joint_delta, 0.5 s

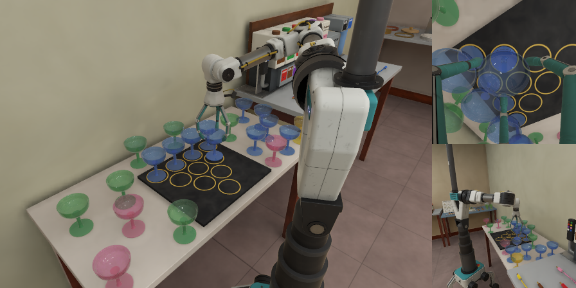R joints 68 93 -82 133 79 -77 -49, 369 -441 133, 0 0 -100, 0 100 0, 86, tips 0 -50 199, 43 25 199, -43 24 199. Torso joints 346. Base. Camera 137 582 771, 18 -82 -55, -98 -22 0

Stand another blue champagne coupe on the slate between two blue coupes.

R489497492496487514502485t500505499i494496499m505497499 B500500500
